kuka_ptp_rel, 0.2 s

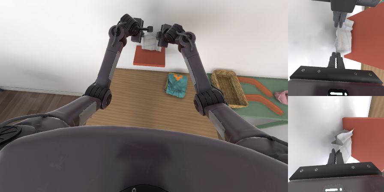R joints 49 4 -24 64 -29 -48 -36, 781 -22 395, 75 32 -58, -64 10 -76, 3. L joints 45 0 -11 71 -25 -63 118, 773 84 415, 74 -21 -64, -64 10 -77, 4. Torso joints 900. Base. Camera 122 6 812, 46 5 -89, 10 -99 0

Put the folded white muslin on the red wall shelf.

R: PTP_REL {A1 -2.34, A2 0.48, A3 1.07, A4 2.40, A5 -1.42, A6 0.23, A7 -0.77}
R: GRIP(2.4)
L: PTP_REL {A1 -2.90, A2 0.78, A3 -1.62, A4 3.88, A5 1.84, A6 -0.97, A7 1.00}
L: GRIP(6.0)
